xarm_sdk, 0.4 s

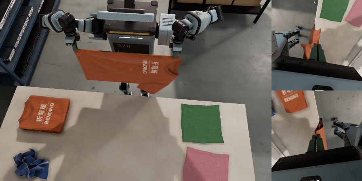R 278 -326 1331, 15 -1 -99, -99 1 -15, 5. L 285 303 1331, 16 0 -99, 99 -1 16, 4. Base. Camera 1093 173 2418, -45 -7 -89, -10 99 -3
right.set_servo_cartesian([277.8, -326.3, 1331.2, -171.4, -0.3, -90.5])
right.set_gripper_position(35)
left.set_servo_cartesian([284.7, 302.6, 1331.0, 171.0, -0.2, 89.2])
left.set_gripper_position(27)
base.move(0.0, 0.0, 0.0)

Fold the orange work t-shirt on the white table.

right.set_servo_cartesian([277.8, -326.7, 1277.9, -175.1, -0.4, -90.5])
right.set_gripper_position(48)
left.set_servo_cartesian([284.5, 302.2, 1277.1, 174.7, -0.1, 89.2])
left.set_gripper_position(0)
base.move(-0.1, -0.2, 0.0)
